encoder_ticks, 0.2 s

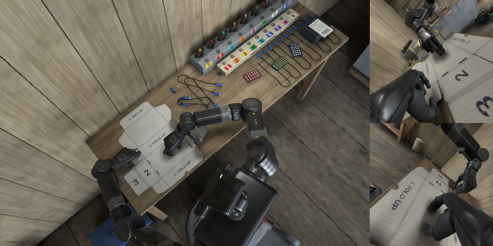R joints 46 49 -57 107 78 -59 -28, 421 -136 17, 1 1 -100, 30 95 2, 37, tips 16 25 124, 23 75 126, 6 78 126, -10 40 66, -21 39 59. L joints 65 11 -56 43 99 -77 -87, 564 29 22, 2 -20 -98, 22 96 -19, 13, tips 17 -28 105, 17 -69 107, 6 -44 75, -10 -40 66, -22 -39 60. Torso joints 283. Base. Camera 6 135 1484, 29 -26 -92, -81 -59 -9
2574,2602,1397,3263,2932,1379,1728,37,16,25,124,23,75,126,6,78,126,-10,40,66,-21,39,59,2788,2178,1413,2534,3176,1168,1061,13,17,-28,105,17,-69,107,6,-44,75,-10,-40,66,-22,-39,60,283,0,0,2048

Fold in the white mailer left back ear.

2562,2602,1388,3254,2927,1384,1716,48,15,12,125,23,73,126,6,79,126,-10,40,66,-21,39,59,2775,2176,1418,2516,3176,1175,1030,15,17,-26,106,17,-69,108,6,-44,75,-10,-40,67,-21,-39,59,283,0,0,2048
